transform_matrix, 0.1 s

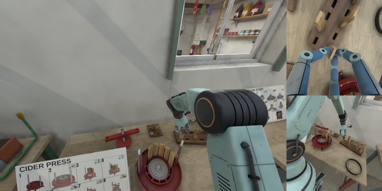R 489 -170 129, -7 -38 -92, -98 20 -1, 11, tips 0 -18 147, 7 5 147, -11 7 146. Base. Camera 65 193 693, 85 -16 -50, -18 -98 0
matrix: -0.192 -0.979 -0.068 0.489 -0.901 0.203 -0.384 -0.170 0.390 -0.012 -0.921 0.129; gripper: 0.011; thumb: 0.000 -0.018 0.147; index: 0.007 0.005 0.147; middle: -0.011 0.007 0.146
base: 0.000 0.000 0.000

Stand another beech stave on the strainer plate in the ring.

gripper: 0.000; thumb: 0.000 -0.002 0.139; index: -0.010 -0.005 0.134; middle: 0.006 -0.004 0.135
